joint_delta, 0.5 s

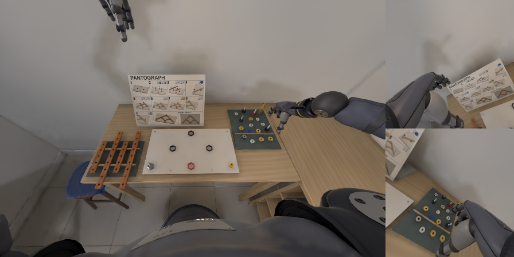R joints 50 97 -62 123 60 -50 48, 441 -431 198, 0 0 -100, 99 -14 0, 59, tips 15 -6 125, 15 94 126, 6 44 75, -10 40 67, -22 39 60. L joints 113 26 -74 79 76 -96 50, 601 111 518, 0 0 -100, -100 1 0, 89, tips 15 5 124, 21 -98 126, 4 -99 125, -12 -99 122, -28 -99 105. Torso joints 737. Base. Head -9 53. Camera 123 -12 640, 60 -9 -80, -15 -99 0

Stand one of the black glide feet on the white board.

R493304510335437472461472t500520500i500479500m500500500r500500499l500500500 L401668524674507576432458t500477500i500522500m500523500r500523500l501517504 B500500500
